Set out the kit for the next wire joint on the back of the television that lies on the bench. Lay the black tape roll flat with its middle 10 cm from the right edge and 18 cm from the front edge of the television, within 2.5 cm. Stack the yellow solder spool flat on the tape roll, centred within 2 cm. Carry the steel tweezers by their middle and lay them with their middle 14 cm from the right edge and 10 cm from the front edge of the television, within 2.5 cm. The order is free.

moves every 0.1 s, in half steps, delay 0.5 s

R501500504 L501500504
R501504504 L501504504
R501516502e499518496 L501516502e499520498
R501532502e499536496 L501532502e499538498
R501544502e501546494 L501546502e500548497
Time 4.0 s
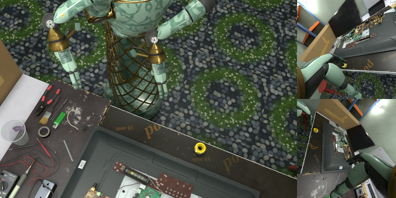C565 R446731382500600500538500408080t513490603i518589604m503590605e477673431 L521757387500600500461500592080t513510603i518411604m503411605e558696437

R501554504e498546491 L502554503e499550496
R501548504e498544494 L501548504e498546497
R501538504e499542496 L501540504e499544498
R501538504e501542494 L501538504e500544497
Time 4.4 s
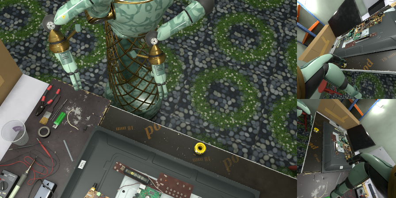C565 R446734382500600500538500408080t513490603i518589604m503590605e477674431 L521760387500600500461500592080t513510603i518411604m503411605e558697437

R500540503e501542494 L501538504e499544498
R501536502e500542497 L501536502e499542498
R501526502e501540502 L501528502e500538503
Re502524499
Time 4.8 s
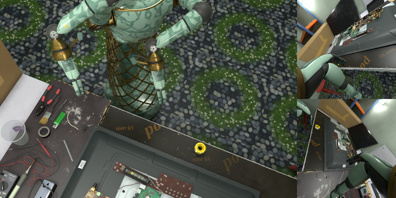C565 R446745382500600500538500408080t513490603i518589604m503590605e477683430 L521771387500600500461500592080t513510603i518411604m503411605e558707437

hold
hold
hold
hold
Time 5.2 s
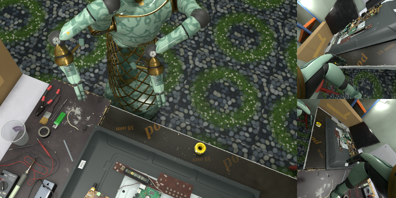C565 R446753382500600500538500408080t513490603i518589604m503590605e477692430 L521779387500600500461500592080t513510603i518411604m503411605e558716437

R485514491498498501500t500504501i500496501m500496500
R467526481497498505500t500511501i500489501m500488500
R449538469493494513500t500511503i500493502m500496501
R440544463489490519500t500503500i500498500m500498500
R438548460488490520500t500503500i500498500m500500499
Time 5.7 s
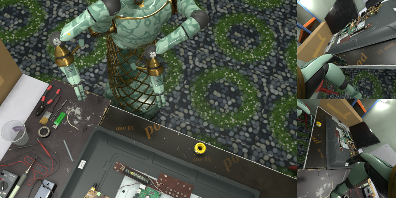C565 R446754382500600500538500408080t513490603i518589604m503590605e477695431 L521780387500600500461500592080t513510603i518411604m503411605e558718437

R435550460488490523500t501517500i500488500m500492499
R435550460486490524500t500500499i500499500m500498500
R436550459486490524500t500506500i500497500m500496500
R436552459486488524500t499493499i500503499m500499500
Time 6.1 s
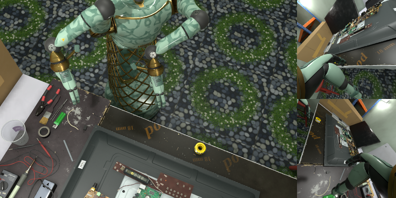C565 R439759377496600498541500409070t513498605i518580606m503582606e471696425 L521780387500600500461500592080t513510603i518411604m503411605e558718437

R439556462488488523500i500501499
R447562468488492520500
R456568474490494516500
R472568484493496511500
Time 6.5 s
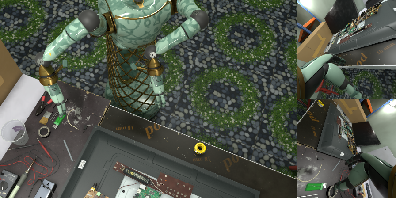C565 R424770367481597488548499412056t513508606i518574606m503578605e459700416 L521780387500600500461500592080t513510603i518411604m503411605e558718437

R487562493e462544484
R496550498
R500538503
R502520503
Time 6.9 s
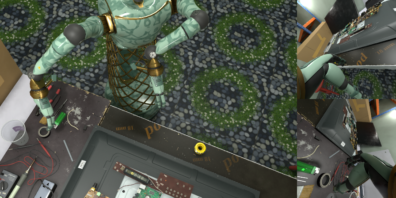C565 R410783358468592478555500417063t512502605i518577605m503578605e446709408 L521780387500600500461500592080t513510603i518411604m503411605e558718437

hold
hold
hold
hold
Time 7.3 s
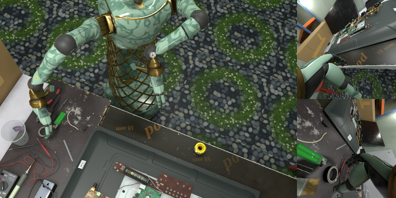C565 R406797355464590475557500418064t512501605i518578605m503578605e439718405 L521780387500600500461500592080t513510603i518411604m503411605e558718437

hold
R502498506
hold
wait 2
R498506501t500504500i500494500m500495500
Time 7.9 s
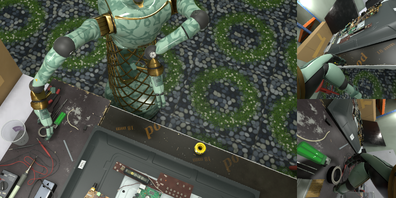C565 R406799355464590475557500418064t512501605i518578605m503578605e438719404 L521780387500600500461500592080t513510603i518411604m503411605e558718437

R496514498
R497522500500498500500m500495500
R500526503t500504500i500495500m500495500
R502524503500500500500t500504500i500495500m500495500
R502518503t500504500i500495500m500495500
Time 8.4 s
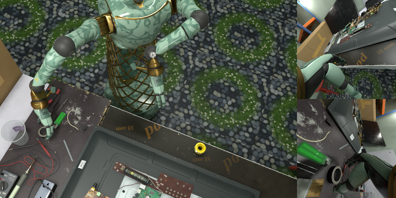C565 R406799356464590475557500418064t512501605i518578605m503578605e438719405 L521780387500600500461500592080t513510603i518411604m503411605e558718437

R501508504t500504500i500495500m500495500
Rt500504500i500495500m500495500
R502500503t500504500i500495500m500495500
Rt500499500i500501500m500495500
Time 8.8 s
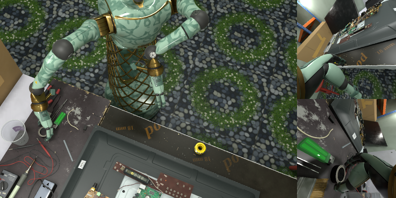C565 R405804355464590475557500418054t512505605i518571605m503572605e436723404 L521780387500600500461500592080t513510603i518411604m503411605e558718437

Rt501500500i500499500m500501500
Rt501507500i500496500m500499500
Rt501515499i500492499m500498499
R501498504t501518497i500489498m500495498
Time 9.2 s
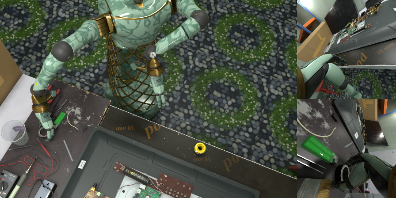C565 R405806355464590475557500418045t512509605i518566605m504566605e435725403 L521780387500600500461500592080t513510603i518411604m503411605e558718437

R501488504t501516498m500494499
R502476503t501517498i500487498m500493499
R506460501t501517498
R509448498
R515450493t501512499i499492499m500496499
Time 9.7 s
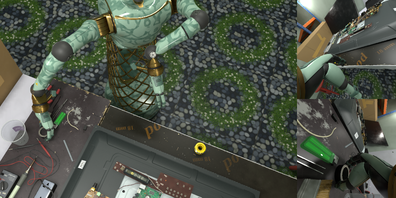C565 R405806355464590475557500418042t513510605i518565605m503564605e435725403 L521780387500600500461500592080t513510603i518411604m503411605e558718437

R520458489
R515476493
Rt501513498
hold
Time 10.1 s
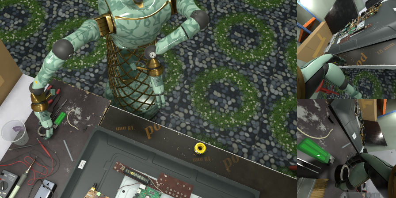C565 R405802355464590475557500418041t512510605i518564605m503563605e437721404 L521780387500600500461500592080t513510603i518411604m503411605e558718437

hold
R522486490
R546474474
R566472460
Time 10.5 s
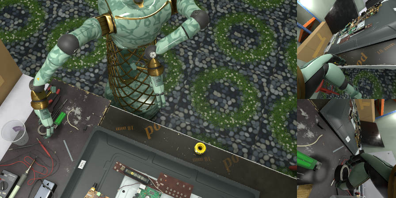C565 R409793353464590475557500418041t512510605i518564605m503563605e442716405 L521780387500600500461500592080t513510603i518411604m503411605e558718437

R577478452
R583488447
R583494444
R583498444t500515498i500490498
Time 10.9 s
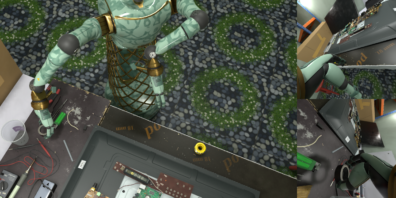C565 R410792352464590475557500418041t512510604i518564605m503563605e443715405 L521780387500600500461500592080t513510603i518411604m503411605e558718437

R584500445t500516498i500489498m501495499
R586498447t501518498i500488498
R584498445
R581498448
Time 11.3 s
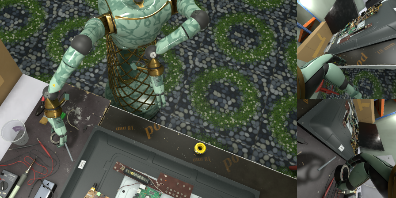C565 R426787341464590475557501418041t512510604i518564605m503563605e455714402 L521780387500600500461500592080t513510603i518411604m503411605e558718437

R577500452
R564510459
R552522469
R532532482
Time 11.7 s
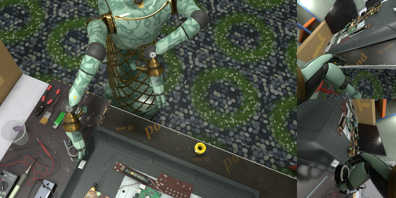C565 R446787326464590476557501418041t512510604i518564605m504563605e469723398 L521780387500600500461500592080t513510603i518411604m503411605e558718437

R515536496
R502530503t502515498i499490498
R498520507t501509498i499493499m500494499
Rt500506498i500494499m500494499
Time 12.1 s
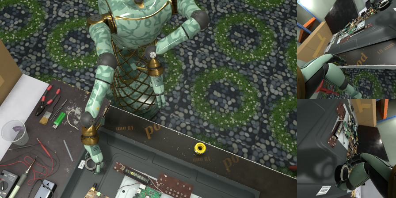C565 R462789315464590476557501418041t512510605i519564605m504563605e474735395 L521780387500600500461500592080t513510603i518411604m503411605e558718437

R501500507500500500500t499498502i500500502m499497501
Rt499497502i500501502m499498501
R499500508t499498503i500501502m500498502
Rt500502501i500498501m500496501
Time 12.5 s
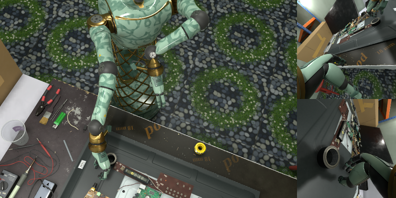C565 R465796313464590475557500418018t513525603i518554604m504558604e474741394 L521780387500600500461500592080t513510603i518411604m503411605e558718437

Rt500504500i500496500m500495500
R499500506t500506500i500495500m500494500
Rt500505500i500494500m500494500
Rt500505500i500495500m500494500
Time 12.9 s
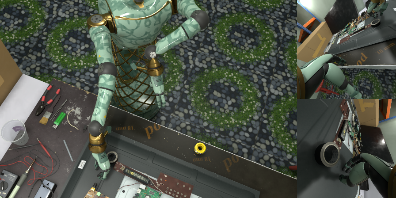C565 R465797313464590475557500418015t513525604i517551605m503554605e473742394 L521780387500600500461500592080t513510603i518411604m503411605e558718437

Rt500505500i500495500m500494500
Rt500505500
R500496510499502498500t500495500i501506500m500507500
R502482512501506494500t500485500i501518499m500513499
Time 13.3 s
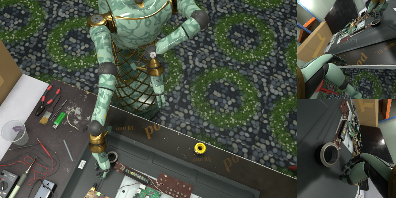C565 R466797313464590475557500418008t513528604i517548605m503549605e473742394 L521780387500600500461500592080t513510603i518411604m503411605e558718437

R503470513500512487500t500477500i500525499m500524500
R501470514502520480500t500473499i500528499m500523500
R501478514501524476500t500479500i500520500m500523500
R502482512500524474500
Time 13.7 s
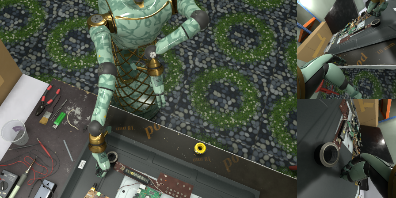C565 R465796312464590475557500418000t513534605i517544606m503542606e473742394 L521780387500600500461500592080t513510603i518411604m503411605e558718437

R502484512502524473500t500494500
R503486516503526475500
R504488517501526476500
R505490519500526474500m500501500
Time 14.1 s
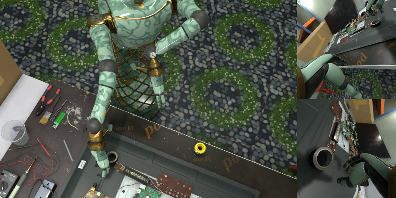C565 R466792314471593479549496413037t513515605i518566605m503563606e475737395 L521780387500600500461500592080t513510603i518411604m503411605e558718437

R505492519502526473500
R505496519502524473500
R503500520502524473500
R503500520503526475500
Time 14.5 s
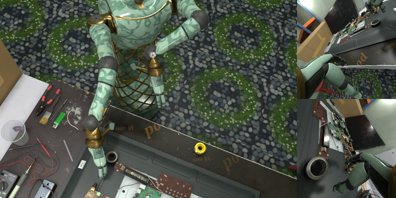C565 R467789315486598484530489405063t513502605i518577606m503577605e475734396 L521780387500600500461500592080t513510603i518411604m503411605e558718437

R506500521501526476500
R506502521501524476500
R506502521502524473500
R505502519502524473500
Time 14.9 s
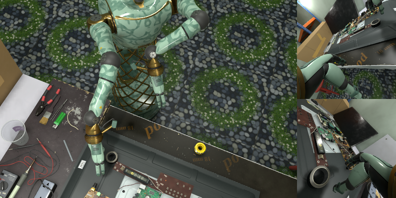C565 R468788318503599486508486401063t513501605i518577606m503578605e477729397 L521780387500600500461500592080t513510603i518411604m503411605e558718437

R506504521503524475500
R505504522503526475500
R506502521501524476500
R509504524501522479500
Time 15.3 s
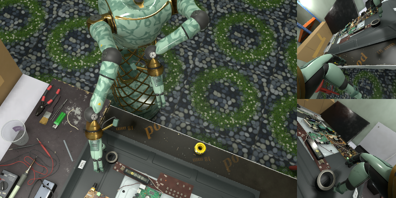C565 R470788322519597485487488402063t513501605i518577606m503578605e478726399 L521780387500600500461500592080t513510603i518411604m503411605e558718437

R509504524501518482500
R505502516
hold
hold
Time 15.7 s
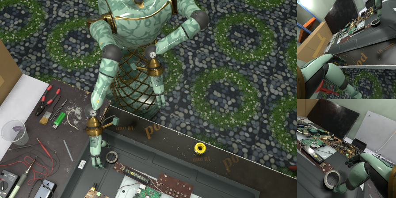C565 R472788325537591481464495407063t513501605i518577606m503578605e479722401 L521780387500600500461500592080t513510603i518411604m503411605e558718437

R501500504500500500500
hold
R504504502t500503500i500496500m500495500
R512522496
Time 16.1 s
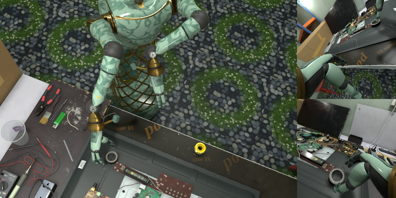C565 R473789328544587477454500411063t513501605i518577606m503578605e480721402 L521780387500600500461500592080t513510603i518411604m503411605e558718437

R517534492t500503500m500495500
R515532493t500503500i500496500m500495500
R512522498t500503500i500496500m500495500
R507510502t500503500m500495500
Rt500503500i500496500m500495500
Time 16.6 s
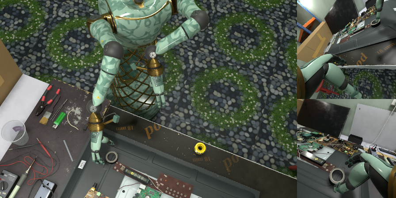C565 R473789328544587477454500411062t513502605i518577606m503577605e480721402 L521780387500600500461500592080t513510603i518411604m503411605e558718437

Rt500503500i500496500m500495500
R501500504502500499500t500503500i500496500m500495500
Rt500503500i500495500m500495500
Rt500499500i500495500m500499500
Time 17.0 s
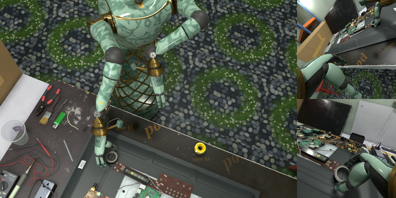C565 R477796326544587477454500411052t513506605i518571606m503570605e481727400 L521780387500600500461500592080t513510603i518411604m503411605e558718437

Ri500494500
Rt500501500i500499500m500499500
Rt500509499i500496499m500497499
R501498507t501516498i499493498m500495498
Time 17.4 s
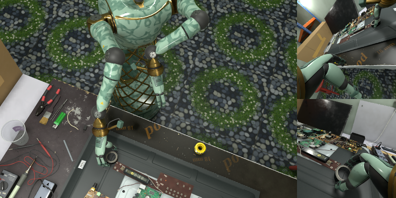C565 R477796326544587477454500411045t513508605i518567606m503565605e481727400 L521780387500600500461500592080t513510603i518411604m503411605e558718437

R501488504t501519498i499490498m500494499
R500478503t501517498m500494499
R496474501t501518498i500488498m500492499
R494476499
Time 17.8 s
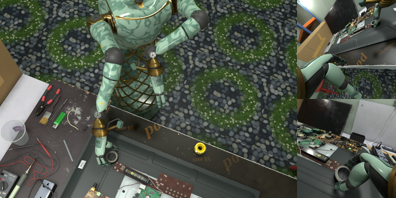C565 R477796326545587477454501411045t513506605i518563606m503564605e481727400 L521780387500600500461500592080t513510603i518411604m503411605e558718437

R497486502
hold
R501500504
R501500504t500514498i499492498m501495498
